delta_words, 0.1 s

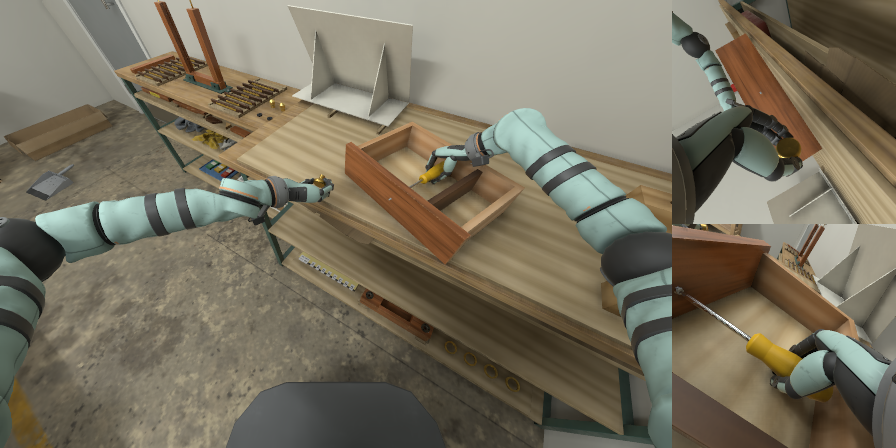R 256 425 470, -18 97 -13, -56 1 83, 0, tips 12 33 103, 17 45 104, 4 41 103. L -43 397 427, 26 35 90, -96 -2 29, 20, tips 13 -24 104, 20 -59 105, 4 -54 104. Base. Head 0 42. Camera 464, 0 80 60, 100 0 0

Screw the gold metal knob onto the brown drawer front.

R left 1 near 1 tipaway 0t504514495i500489496m500500500 L right 4 up 4 near 7 tipaway 1 cw 10 tipleft 1 close 15t503480493i498514496m500506498 B500500500
